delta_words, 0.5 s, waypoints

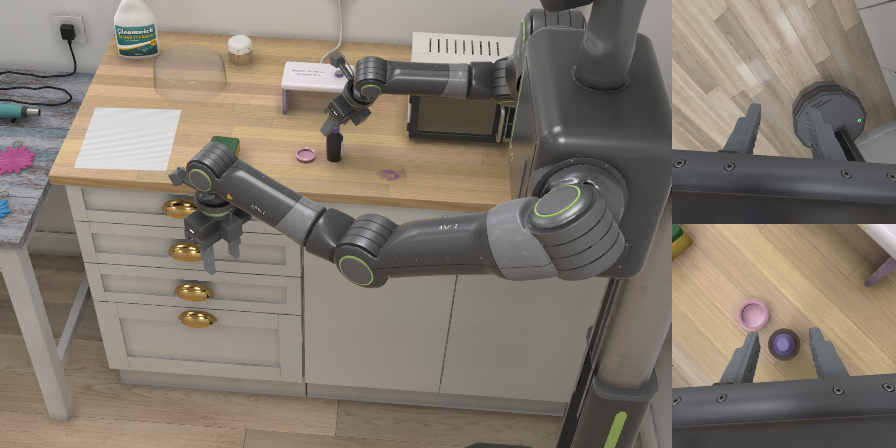R 19 1283 1674, -35 87 36, 70 -1 71, 49. L -182 1183 1155, 0 100 0, 69 0 73, 46. Camera 1379, 1 69 73, 100 -2 0

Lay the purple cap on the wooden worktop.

R up 1 tipnear 3 ccw 1 tipright 2 close 49 L right 0
